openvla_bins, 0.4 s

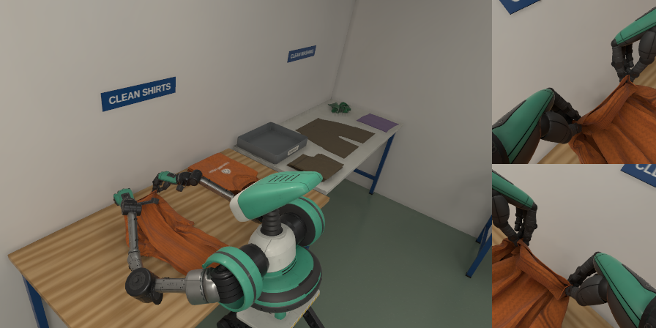R -434 124 1694, -61 64 47, -75 -66 -7, 0, tips 17 39 125, 22 52 126, 7 48 126, -13 47 121, -27 49 109. L -531 176 1583, -29 47 84, 39 86 -34, 0, tips 14 -38 124, 21 -52 126, 3 -50 125, -13 -47 121, -28 -49 109. Base. Camera 1964, 11 -85 -51

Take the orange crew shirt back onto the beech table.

108 153 158 123 134 121 1 128 128 128 128 128 128 128 128 128 128 128 128 128 128 128 107 154 157 120 128 122 0 128 128 128 128 128 128 128 128 128 128 128 128 128 128 128 128 128 128
